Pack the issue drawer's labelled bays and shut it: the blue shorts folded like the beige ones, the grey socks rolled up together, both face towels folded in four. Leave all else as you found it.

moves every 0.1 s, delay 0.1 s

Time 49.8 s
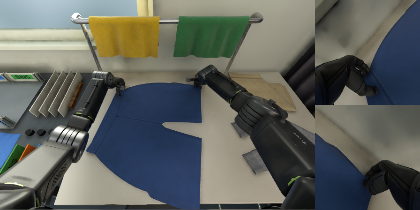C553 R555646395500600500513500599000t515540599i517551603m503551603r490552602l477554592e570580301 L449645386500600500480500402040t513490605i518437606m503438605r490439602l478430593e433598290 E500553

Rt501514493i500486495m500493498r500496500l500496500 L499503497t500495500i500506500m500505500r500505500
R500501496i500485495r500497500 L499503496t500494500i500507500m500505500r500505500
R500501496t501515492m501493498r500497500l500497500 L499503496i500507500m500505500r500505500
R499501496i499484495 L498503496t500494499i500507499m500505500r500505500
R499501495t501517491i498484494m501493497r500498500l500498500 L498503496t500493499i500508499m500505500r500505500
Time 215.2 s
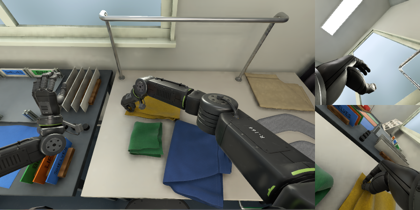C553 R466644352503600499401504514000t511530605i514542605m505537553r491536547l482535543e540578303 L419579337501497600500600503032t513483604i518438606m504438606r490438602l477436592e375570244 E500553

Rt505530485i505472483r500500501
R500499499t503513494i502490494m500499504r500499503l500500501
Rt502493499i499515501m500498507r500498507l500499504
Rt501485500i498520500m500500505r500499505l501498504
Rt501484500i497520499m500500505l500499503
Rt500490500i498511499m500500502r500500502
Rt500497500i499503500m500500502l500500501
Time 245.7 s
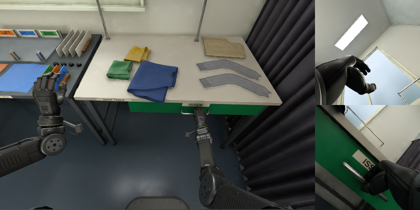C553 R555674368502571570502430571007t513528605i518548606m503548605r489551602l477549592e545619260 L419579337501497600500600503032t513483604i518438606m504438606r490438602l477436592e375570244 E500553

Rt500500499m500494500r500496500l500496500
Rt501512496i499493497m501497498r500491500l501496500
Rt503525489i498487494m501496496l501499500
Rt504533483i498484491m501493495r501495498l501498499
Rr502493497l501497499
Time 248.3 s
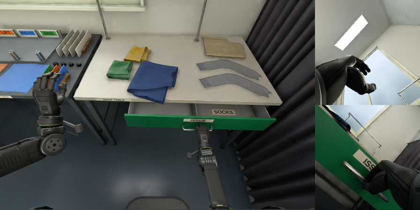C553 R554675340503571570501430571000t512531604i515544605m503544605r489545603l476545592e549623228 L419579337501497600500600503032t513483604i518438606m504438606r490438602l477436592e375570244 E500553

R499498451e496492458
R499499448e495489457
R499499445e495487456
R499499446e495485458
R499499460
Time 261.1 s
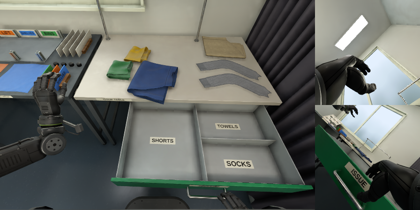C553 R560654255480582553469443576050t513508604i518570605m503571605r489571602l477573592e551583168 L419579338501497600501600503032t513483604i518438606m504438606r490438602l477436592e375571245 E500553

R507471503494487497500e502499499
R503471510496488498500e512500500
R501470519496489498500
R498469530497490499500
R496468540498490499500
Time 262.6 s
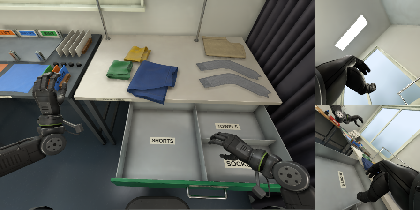C553 R553624298470590532439457566050t513508604i518570605m503571605r489571602l477573592e585605198 L419579338501497600500600503032t513483604i518438606m504438606r490438602l477436592e374570245 E500553

R475501542503504502500
R473502542503505502500
R471502542503506502500e469524538
R469503541504508502500e462523535
R467505541504509503500e461519532
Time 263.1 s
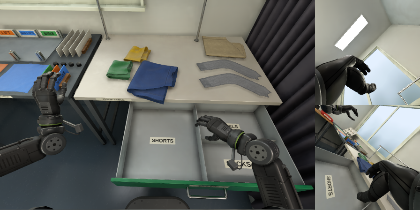C553 R543624316471589536443454568050t513508604i518570605m503571605r489571602l477573592e580616215 L419579338501497600500600503032t513483604i518438606m504438606r490438602l477436592e374570245 E500553

R465507541505510503500e468514529
R463509540506511504500e474510528
R461511539506513504500e476508526
R460514539506515504500e471508524
R460514536506515504500e466506522
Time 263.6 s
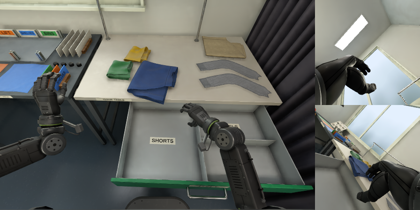C553 R529628334473585546456447573050t513508604i518570605m503571605r489571602l477573592e568622228 L419579338501497600500600503032t513483604i518438606m504438606r490438602l477436592e375570244 E500553

R470510525505510503500
R482505512
hold
R498501500
hold
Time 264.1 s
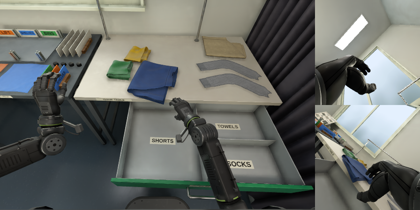C553 R519631344477581553468442575050t513508604i518570605m503571605r489571602l477573592e559623234 L419579337501497600501600503032t513483604i518438606m504438606r490438602l477436592e375570244 E500553

hold
L503500499500501500500
L511501500500505500500
L527503502500511501500e505515501
L546507504499519502500e511528502
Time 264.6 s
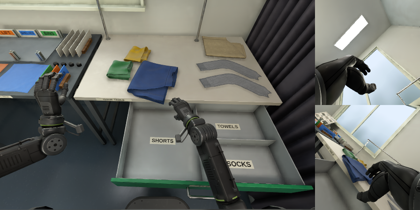C553 R518632344477581554468442575050t513508604i518570605m503571605r489571602l477573592e558623234 L421579338504497600501600503032t513483604i518438606m504438606r490438602l477436592e375571245 E500553

L563513505497526504500e517539501
L574520505495529507500e525549500
L578529505491529510500e532555497
L574540507486525513500e540560492
L562552511479518516500e547560487
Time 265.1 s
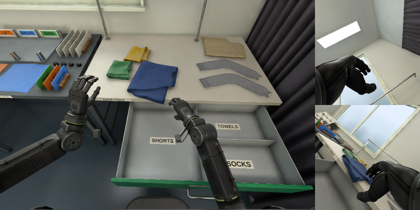C553 R518631344477581554468442575050t513508604i518570605m503571605r489571602l477573592e558623234 L450587340539505592493600498032t513483604i518438606m504438606r490438602l477436592e383587245 E500553

L544563516473508517500e553557483
L522572520467497517500e556551479
L501578520464488514500
L485578515462482511500e555536477
L476574507464479508500e551528478
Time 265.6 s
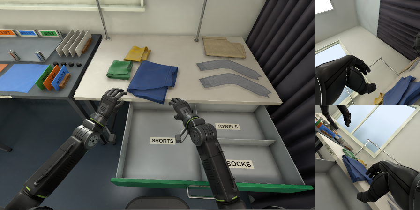C553 R518631344477581554468442575050t513508604i518570605m503571605r489571602l477573592e558623234 L463616347538548579473587460032t513483604i518438606m504438606r490438602l477436592e403610239 E500553

L472563500469479506500e544521480
L475547496477482504500e534514485
L484529495486488503500e522509490
hold
L497505498497497501500
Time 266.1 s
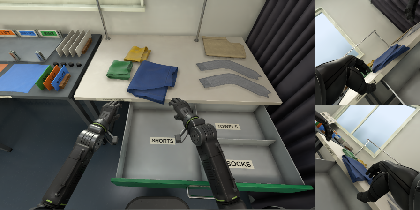C553 R518632344477581554468442575050t513508604i518570605m503571605r489571602l477573592e558623234 L453638347517575564481566427032t513483604i518438606m504438606r490438602l477436592e419618232 E500553

hold
hold
hold
Re508499502
Re526497508
Re541493514
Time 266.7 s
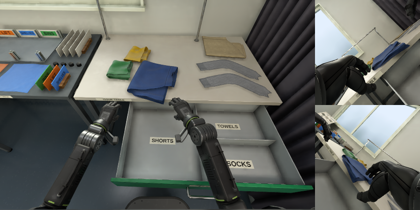C553 R518631344477581554468442575050t513508604i518570605m503571605r489571602l477573592e559623234 L453639347516577562482564426032t513483604i518438606m504438606r490438602l477436592e421619231 E500553

Re549490519
Re551486523
Re549483525
R501499499e547480527
Re544477530
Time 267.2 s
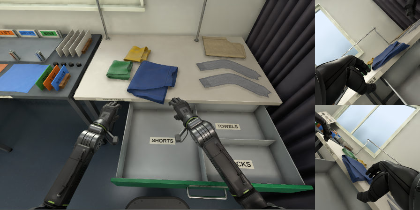C553 R518631344477581554468442575050t513508604i518570605m503571605r489571602l477573592e576619241 L453639347515577562482564426032t513483604i518438606m504438606r490438602l477436592e420619231 E500553

Re541474532
R501499499500500500500e537471534
Re534468535
Re530466537
Re526464538
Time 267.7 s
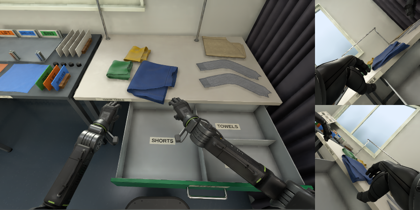C553 R518631344477581554468441574050t513508604i518570605m503571605r489571602l477573592e593609254 L453639347515577562482564426032t513483604i518438606m504438606r490438602l477436592e420619231 E500553

R501500500500500501500e522463539
R501500500e517462539
R495506507501503501500e501477534
R485514516502507501500e480500527
R477521524503510501500
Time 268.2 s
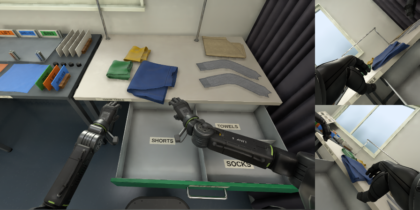C553 R518632344477581555469441574050t513508604i518570605m503571605r489571602l477573592e601595269 L453639347515577562482564426032t513483604i518438606m504438606r490438602l477436592e420619231 E500553

R474523528503511501500
R475522529503511501500
R477521528503511501500
R480518527504510500500
R483515526504510500500
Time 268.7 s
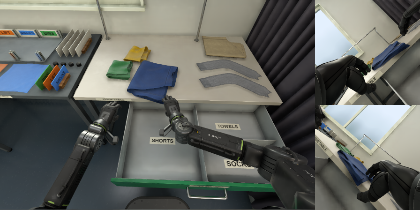C553 R509641356484578561481437575050t513508604i518570605m503571605r489571602l477573592e584603276 L453638347515577562482564426032t513483604i518438606m504438606r490438602l477436592e420619231 E500553

R486512525503509500500e461507511
R488509524503509501500e464503511
R492505525503509501500
R494503526504508501500
R496501525503507500500e472496513
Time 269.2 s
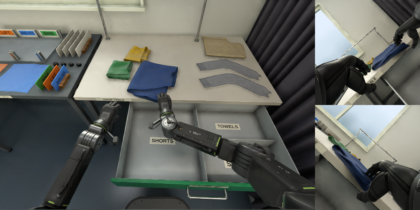C553 R503646367492575566491433574050t513508604i518570605m503571605r489571602l477573592e569606280 L453639347515577562482564426032t513483604i518438606m504438606r490438602l477436592e421619231 E500553

R498501522503506500500e477494513
R500496515
R500491508
R501486504
R501484502500501500500
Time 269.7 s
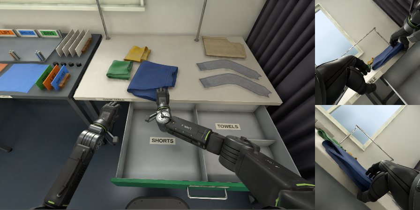C553 R502645376497572569497431572050t513508604i518570605m503571605r489571602l477573592e561604284 L453638347516577562482564426032t513483604i518438606m504438606r490438602l477436592e421619230 E500553

R501487503
R501492505
R500496507
R500498509
R501498508
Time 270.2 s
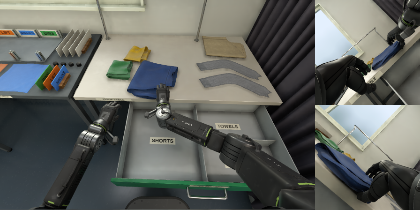C553 R502641378498572569497431572050t513508604i518570605m503571605r489571602l477573592e561603286 L453638347516577562482564426032t513483604i518438606m504438606r490438602l477436592e420619231 E500553

hold
Rt500503500
Rt500505500
Rt500507500
Rt500508501
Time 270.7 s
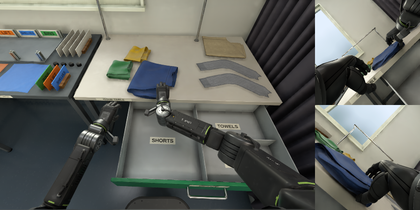C553 R502640380498573569497431573054t513503604i518570605m503571605r489571602l477573592e560603287 L453638347516576563482564426032t513483604i518438606m504438606r490438602l477436592e421619231 E500553

Ri500496500m500496500r500496500l500496500
R501502501499500500500i500494500m500495500r500495500l500495500
R501504501498500500500t500506500m500495500r500495500l500495500
R501505501497500500500t500505500i500495500m500495500r500495500l500495500
R501505501496500500500t500505500i500495500m500495500r500495500l500495500
R501505501496500500500t500501500m500495500r500495500l500495500
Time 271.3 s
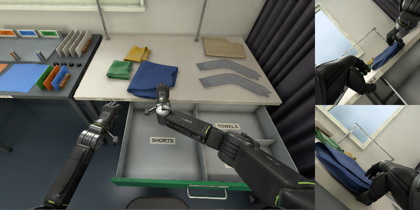C553 R502641380498575566498434575045t512506604i518563605m503564605r489564602l477565592e560603287 L453638347516576563482564426032t513483604i518438606m504438606r490438602l477436592e421619232 E500553

R502505500496500500500i500496500m500495500r500495500l500495500
R502505500496500500500i500496500m500495500r500495500l500495500
R502505499496500500500i500496500m500495500r500495500l500495500
R501506499496500499500i500496500m500495500r500495500l500495500
R501506498496500499500i500496500m500495500r500495500l500495500
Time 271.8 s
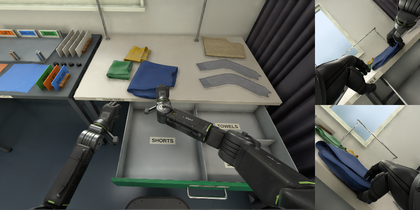C553 R502642380498579561498439579034t513509604i517557605m503556605r489556602l477557592e561602288 L453638347516577562482564426032t513483604i518438606m504438606r490438602l477436592e421619231 E500553

R501506498496500500500i500496500m500495500r500494500l500495500
R502506498496500500500i500496500m500495500r500494500l500495500
R502505498496500500500i500496500m500495500r500494500l500495500
R501505498496500500500i500496500m500494500r500494500l500495500
R500501497496500500500i500495500m500494500r500494500l500494500
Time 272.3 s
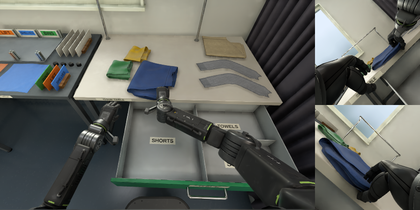C553 R503644378498583556497444583030t513507604i517550605m503548606r489547602l476549592e561602287 L453638347516577562482564426032t513483604i518438606m504438606r490438602l477436592e421619231 E500553

R501501496496500500500i500495500m500494500r500494500l500494500
R501501496496500500500i500495500m500494500r501494500l501494500
R501501496496499500500i500495500m500494499l501495500
Ri500495499
R501500498498500500500i500494499
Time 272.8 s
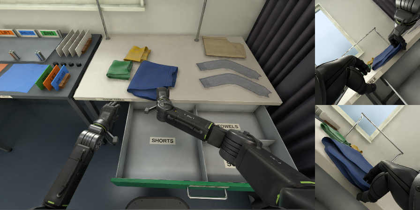C553 R503645377498586551497449586023t513506604i518544606m503541606r490539603l477541592e561601288 L453638347516577562482564426032t513483604i518438606m504438606r490438602l477436592e421619231 E500553

Rt500516499m501496498
R500500499t502529495i499491496m501492496
Rt503538489i498485493m502489494
Rt503531489i498485492
Rt502526490
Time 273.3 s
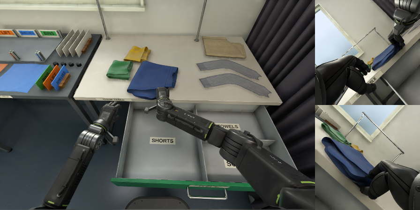C553 R503645377498587550497450587002t513524603i517537604m502538605r490538603l477540592e562601288 L453638347516577562482564426032t513483604i518438606m504438606r490438602l477436592e421619231 E500553

Rt502521493i498489494m502493496
Rt501516496i499491496m501494497
Rt500510498i499494498m501496498
Rt500506499i499496498m502497498
hold
Rt500507498m501496498
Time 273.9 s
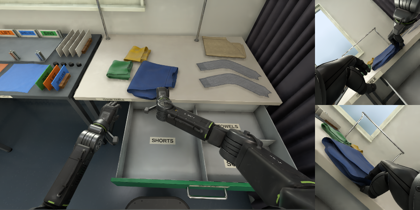C553 R502645377498587550497450587002t513524604i517537604m503539606r490538603l477540592e562601288 L453638347516577562482564426032t513483604i518438606m504438606r490438602l477436592e421619231 E500553

Rt500509498i500496498
R501500495504500500500t500507499i500497499
R501498487510500500500e507506491
R501497479513500500500
R500497473514500501500t500509498i499495498
R501497470513500501500t501510498
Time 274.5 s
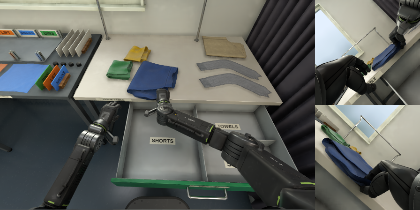C553 R503645374498583556497444583002t513524604i518538604m503539606r490538603l477540592e563603285 L453639347516577562482564426032t513483604i518438606m504438606r490438602l477436592e421619230 E500553

R501499469512500501500t501511497i499494497m501495497
R502499467510500500500t501512497i499493497
R502499466509500500500t501513496
R503499464507500500500t501514496i499491496m501494497e513508483
R504500463505500501500t501515495e514507484
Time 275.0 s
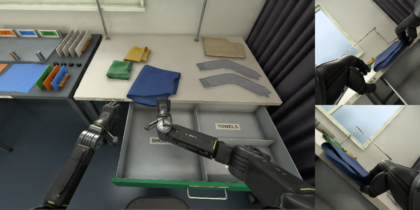C553 R503644362498573568497431573002t513525604i517538604m502539606r490538603l477540592e568608277 L453639347516577562482564426032t513483604i518438606m504438606r490438602l477436592e420619231 E500553

R503500470t501516494i499490495m502493496
R502500482t502517494
R501500492501500500500t502518494i499489495
Rt501519493
Rt501520493i497488494m501492495
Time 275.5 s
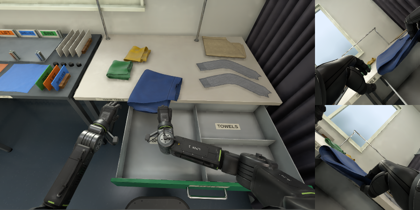C553 R504644352497570572498428570001t514525604i518539604m503540606r490538603l477540592e572610273 L453639347516577562482564426032t513483604i518438606m504438606r490438602l477436592e420619231 E500553

R500499499t502521492i497488494
Rt502523492m501491495
Rt502524491i497487493
R500498499t502525490i497486493
Rt502526489m500490494
